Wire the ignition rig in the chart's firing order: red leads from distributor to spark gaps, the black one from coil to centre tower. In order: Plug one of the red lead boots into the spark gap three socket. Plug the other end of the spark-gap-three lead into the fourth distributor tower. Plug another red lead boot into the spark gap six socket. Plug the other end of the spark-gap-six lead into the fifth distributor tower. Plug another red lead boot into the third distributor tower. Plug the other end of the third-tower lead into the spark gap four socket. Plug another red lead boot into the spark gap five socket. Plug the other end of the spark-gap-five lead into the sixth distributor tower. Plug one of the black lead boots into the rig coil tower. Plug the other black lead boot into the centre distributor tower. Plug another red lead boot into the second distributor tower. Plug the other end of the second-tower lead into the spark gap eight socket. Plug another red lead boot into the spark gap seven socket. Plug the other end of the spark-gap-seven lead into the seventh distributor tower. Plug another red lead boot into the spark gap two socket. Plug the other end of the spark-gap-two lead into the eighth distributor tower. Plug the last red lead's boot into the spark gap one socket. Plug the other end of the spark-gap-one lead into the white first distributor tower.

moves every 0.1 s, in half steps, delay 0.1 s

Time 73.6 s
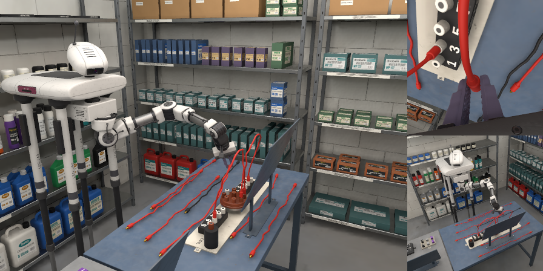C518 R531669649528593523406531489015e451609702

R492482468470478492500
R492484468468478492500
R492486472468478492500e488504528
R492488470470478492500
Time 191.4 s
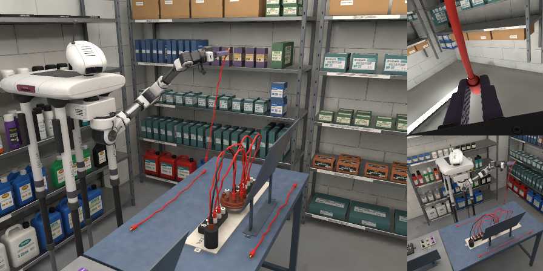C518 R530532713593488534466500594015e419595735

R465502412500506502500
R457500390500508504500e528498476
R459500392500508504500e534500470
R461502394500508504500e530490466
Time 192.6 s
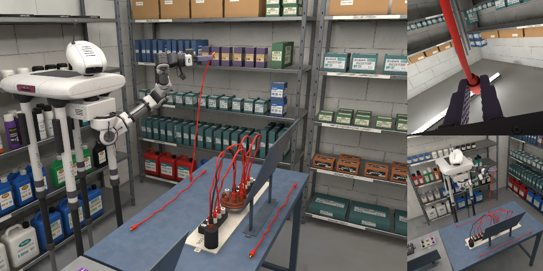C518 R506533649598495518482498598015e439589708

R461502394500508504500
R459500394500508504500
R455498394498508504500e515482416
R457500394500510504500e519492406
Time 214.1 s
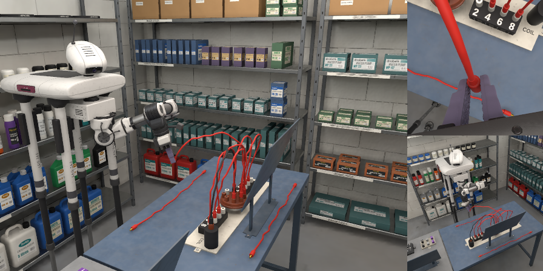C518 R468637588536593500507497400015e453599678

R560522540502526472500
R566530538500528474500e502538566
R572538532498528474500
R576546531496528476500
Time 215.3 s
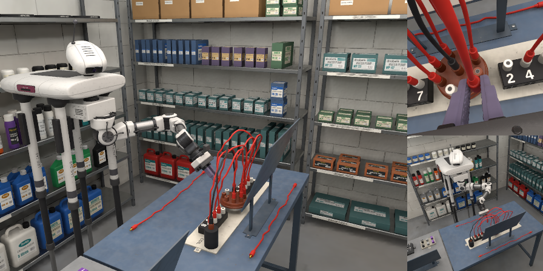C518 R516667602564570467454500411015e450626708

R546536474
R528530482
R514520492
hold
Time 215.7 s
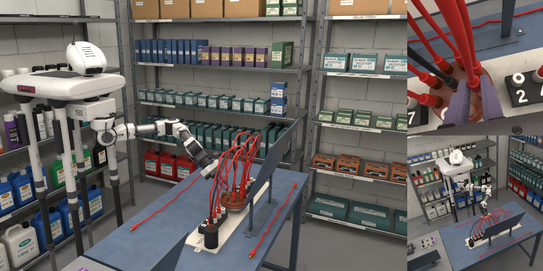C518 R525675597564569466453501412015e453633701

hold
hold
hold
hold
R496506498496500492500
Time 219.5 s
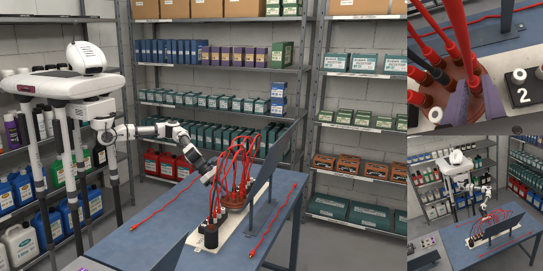C518 R524681596566567465453500412027e453636701

R496500502
R484484508
R468464518
R444456530
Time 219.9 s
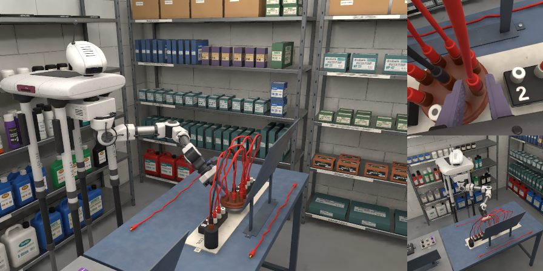C518 R522679597566567465453500412027e452635704

R428460536500498504505e482474546
R426462518498490514500
R434462496494482524500
R446468476492480530500e512476472
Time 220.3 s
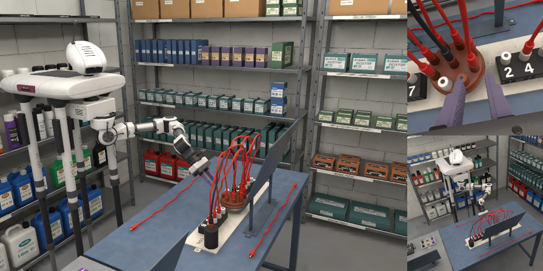C518 R509671603564569467456497410032e449631710

R458470468492478532500
R464470466492478532500
R466470464492478532500
R466472464492480532500
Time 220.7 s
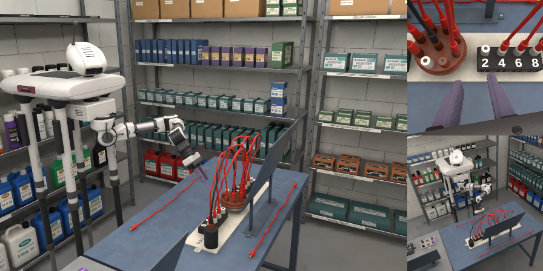C518 R499664596552580471473483405032e452627703

R464474464492480532500e514490454
R464476466492478530500e512490456
R462480466492478530500e510494458
R458486468492480532500e508502462
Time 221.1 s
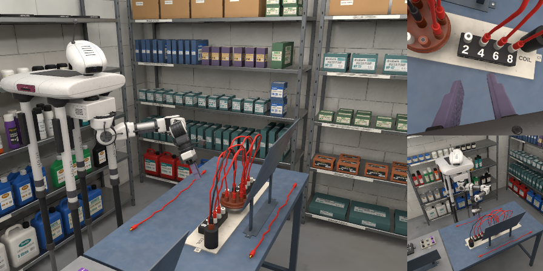C518 R490658588535589472496472404032e456625691

R456486470492480530500e506500468
R452492470492478530500e506508470
R450498472492478530500e504510478
R448506474492480532500
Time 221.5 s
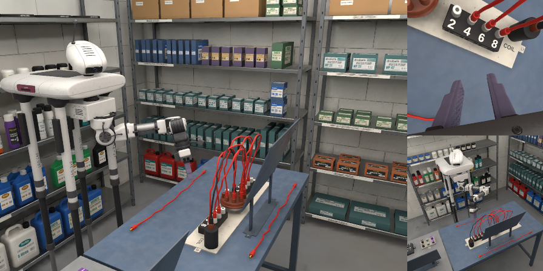C518 R481655581519594470518467407032e458626684

R446508474490480532500
R442512474490478530500
R438518478492478530500
R436524480492480532500
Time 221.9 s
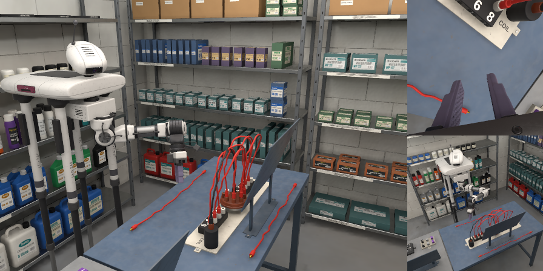C518 R470657576504594466537467413032e458630682

R434530480492480532500e498542502
R430534482492480532500e496546506
R428538482492480530500e496548506
R426542484492478530500
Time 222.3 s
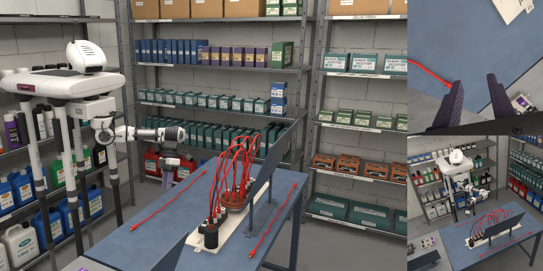C518 R454664571487590458560474424032e458641682

R426542484492478532500
R426542484490480532500
R426544486490480532500
R426546486492478530500
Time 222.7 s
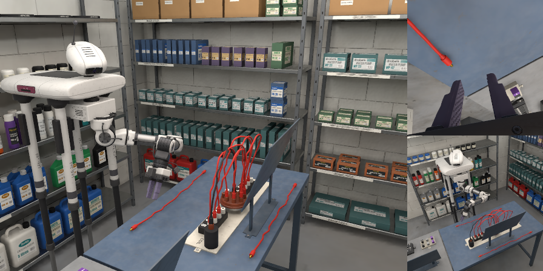C518 R440672567476583450574483435032e456652683

R430550486492480530500
R444562496492482526500e466572524
R462574506494486520500e460568534
R484570514496492512500e464554534
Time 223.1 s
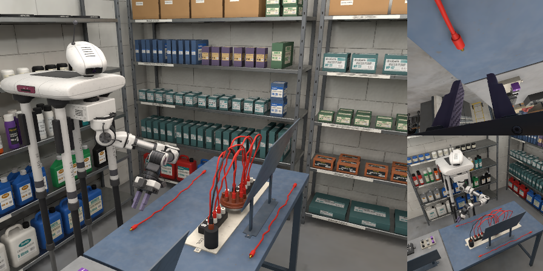C518 R426684565467574441585496448032e450667686

R502556516
R506532512
hold
hold
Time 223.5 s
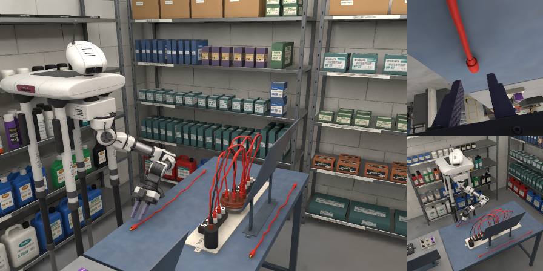C518 R424696568465570438587500451032e444676692

hold
R498514492502502498495
R494528484504502498500
R492534482504500498500
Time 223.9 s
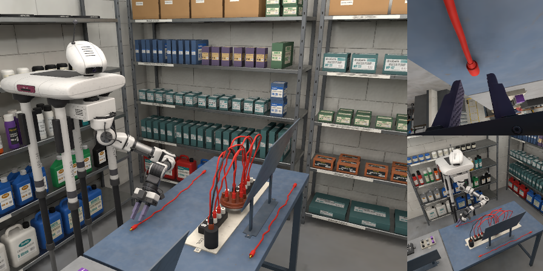C518 R424698566465572440587500450032e444677690

R492532484504500498500
R494526490
R498522496
R500512500
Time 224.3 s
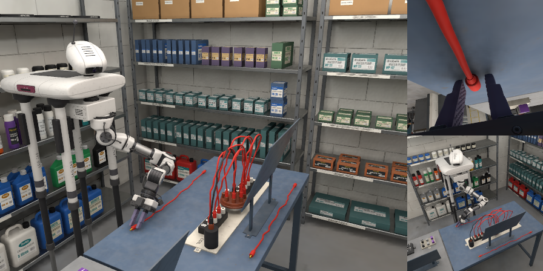C518 R423704564466573441587500450027e444679687

R500508502500500498473
hold
hold
R504508498502498500500
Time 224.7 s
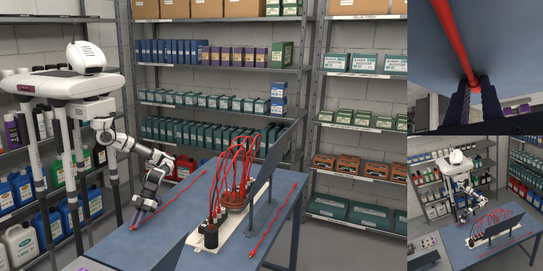C518 R422704564466573441586500450015e443679688

hold
hold
R504484498e510484496
R506458498502500498500e520470492
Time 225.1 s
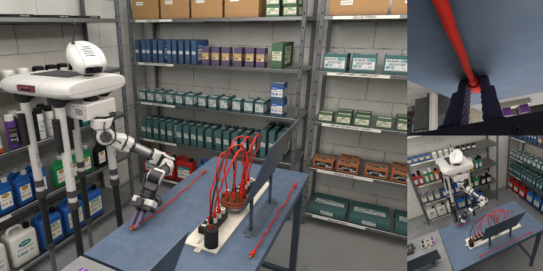C518 R422704564466573441587500450015e443679688

R512428502502506494500e530452486
R524416506502510486500e534438484
R540428510504516478500
R550450512508520474500
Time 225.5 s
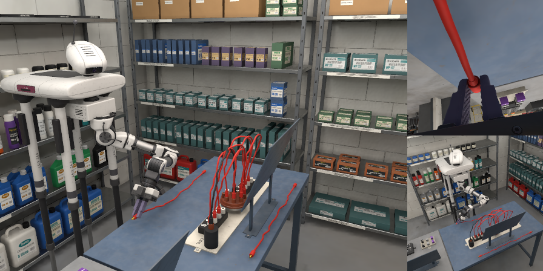C518 R426689565469577444584495446015e449669686

R558466512508522472500
R558474512508522470500
R560478512508522468500
R560480512508522470500e514444492
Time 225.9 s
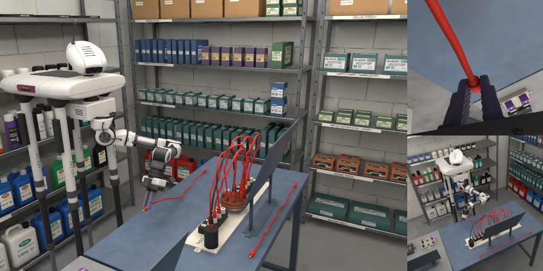C518 R440681568479587454570480431015e455654682

R560480512508522470500e512446492
R560480514508522470500e510448494
R558480514508522468500
R558480514508520468500
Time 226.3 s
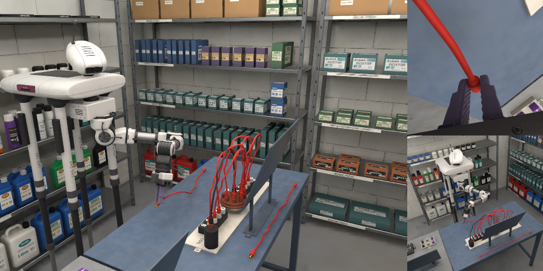C518 R451677571490592462554472420015e457645682

R556484514508520470500
R556486514510522470500
R556486514510522468500
R554486514508522470500
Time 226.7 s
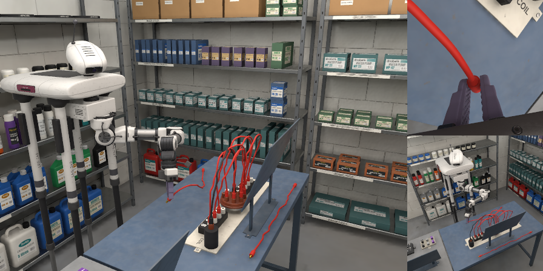C518 R463674574506595469533468411015e458637681

R554488516508522470500e500468512
R554490516508522470500e500470514
R552492516508522470500e498476514
R550494516508522468500e498480514
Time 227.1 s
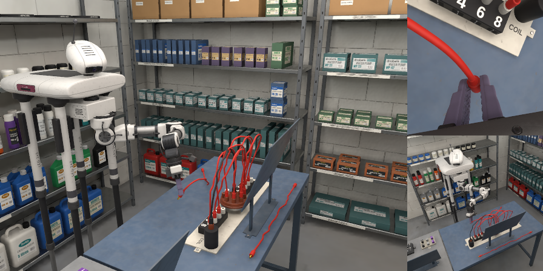C518 R476671578524593472508470405014e458629684

R548496516508522468500e496480518
R548494516508522470500e496480518
R548498516508522470500e496490518
R548494516508522470500e494482524
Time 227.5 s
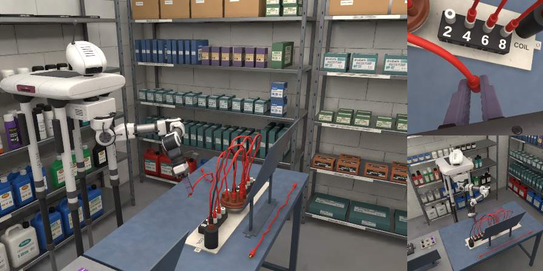C518 R487670582540587473486477404014e457626688

R546498516508522470500
R548498516508522470500
R552498514508522468500
R556504510508522470500
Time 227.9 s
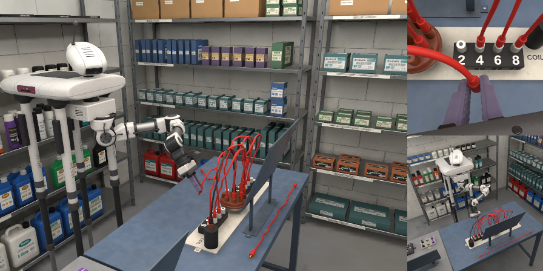C518 R497670585555579471466489406014e456624693

R566512500506522472500e498504512
R576522493506518474500e502510498
R576528479504512482500e506514480
R566534470
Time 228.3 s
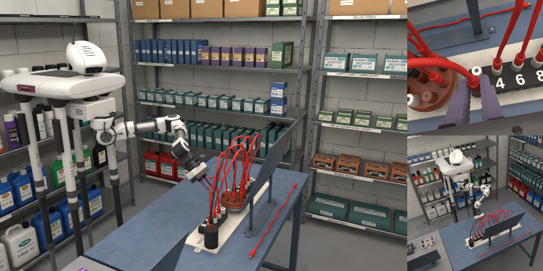C518 R512674584564570467453500412014e456626692

R548536474
R528534484
R512520492
hold
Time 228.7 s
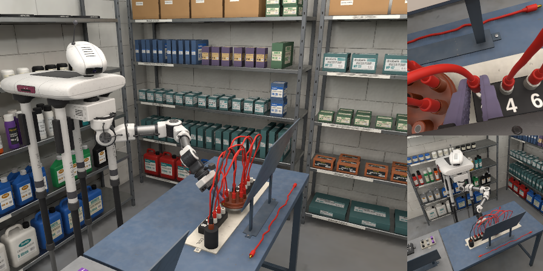C518 R520680580564569466453501412014e457630687

hold
hold
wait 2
R498506500496500492500
R494514498492500486500
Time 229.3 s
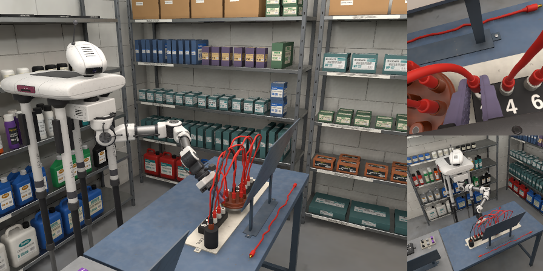C518 R520680580564569466453500412014e457631687

R496516498492500490500
R498514500
R496510502e500498500
R496508502e500496500
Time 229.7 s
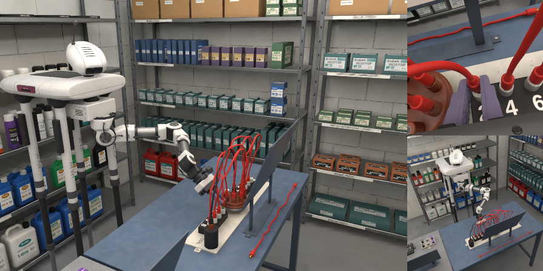C518 R519684580568563463453499412014e457635689

R500504500
R504506498
R504508498
R500508500
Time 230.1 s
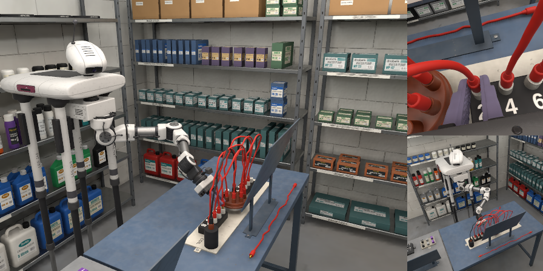C518 R519684580568563463453499412015e457635689

R500508500
hold
hold
R500516500500500498500
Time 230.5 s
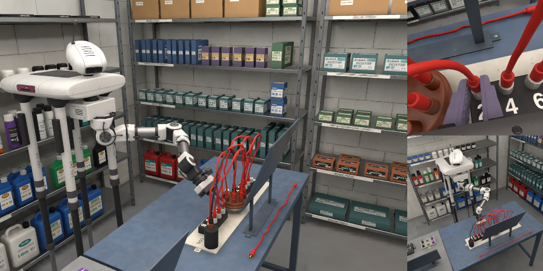C518 R519685580568563463453499412015e457636689

R500526500
R500528500502500502500
R502528498504500510500
R502528498508500514500
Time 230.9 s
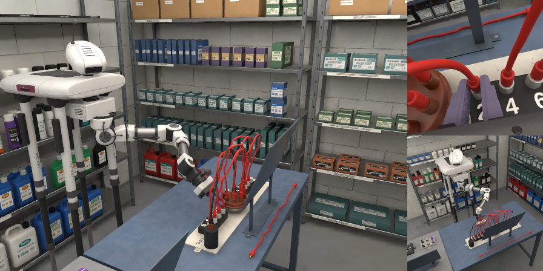C518 R519686580570561463453500412015e457637689

R504526498508500514500
R504526498508500514500
R502518498508500512500
R502510498504500506500
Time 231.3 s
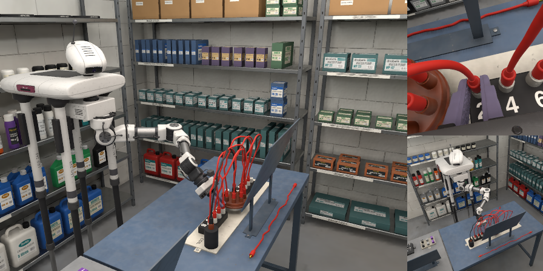C518 R519687580565568465453500412015e457636687

R500504500500500500500e500492502
R500500500498500498500
R500496500498500496500
hold
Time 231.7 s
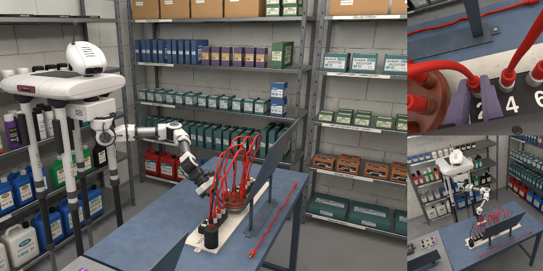C518 R519687580565568465453500412015e457634687

hold
R500498500
R500500500498500498512
R500502500
hold
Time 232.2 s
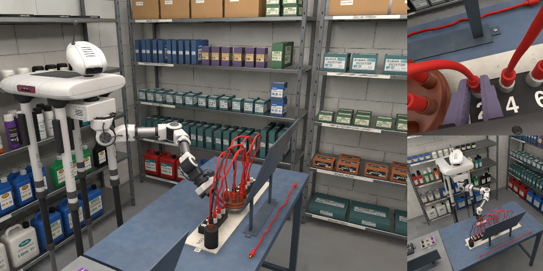C518 R519687580566567465453499412015e457635687

hold
hold
hold
R498496502
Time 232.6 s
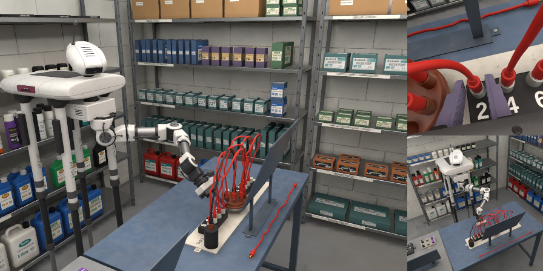C518 R519687580566566465453499412027e457635687

R484482508
R468466518
R446458530e492472540
R430456538504500502505
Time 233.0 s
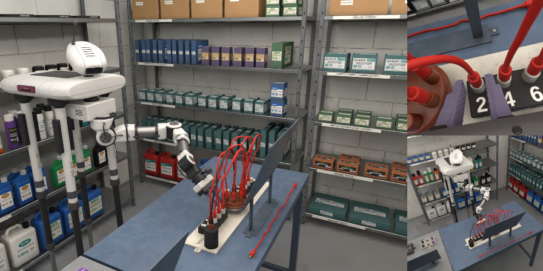C518 R516683581566566464453500412027e457633690

R428444536512504508500
R434432528520508516500e490424516
R448420518524510520500e490412498
R460420514528512524500e490418486
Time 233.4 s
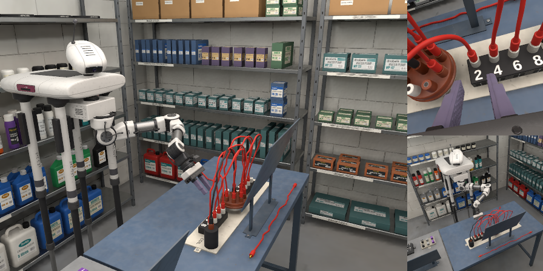C518 R500669589560574469449504414032e454617697

R472428522530514524500
R478438538530514524500
R486452560528512524500
R493466580528512524500
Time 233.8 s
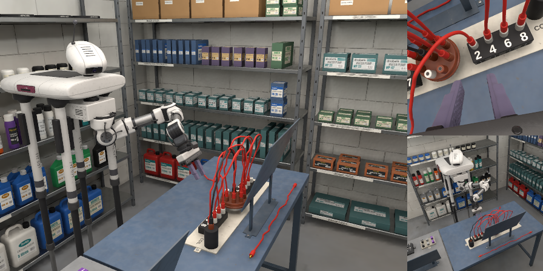C518 R494655595543588481440512421032e451606697

R503478600528512524500e482480536
R507488610528512524500e480484542
R509492616528512524500e480488540
R509496616528512522500e480490538
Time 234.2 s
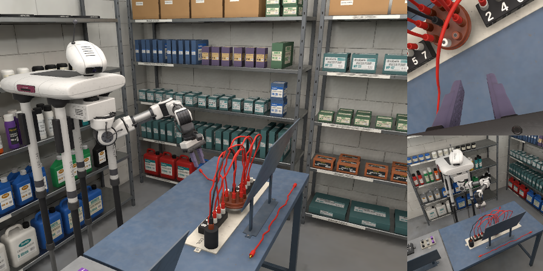C518 R494650617526596496431516429032e447603705

R507502618528512522500e480492536
R507506618528512522500e482494532
R505512616528512522500e482498532
R503518616528512524500e484500528
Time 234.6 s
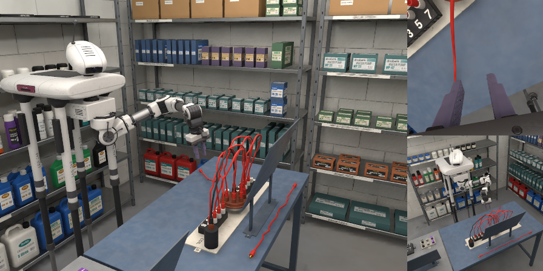C518 R495651639512599512423517438032e443602711

R501526614528512522500e484502528
R501530612526512522500e486504526
R499536610526512522500e488508524
R497540608526510520500e488508522
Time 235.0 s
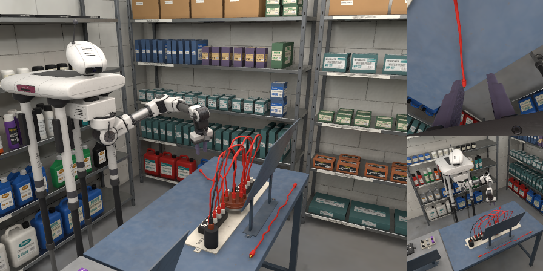C518 R495656664498595530415514449032e440602717

R497546606526510520500e488502518
R495548604526512520500e488486510
R495548604526512520500e490488508
R495548602526512520500e494504510
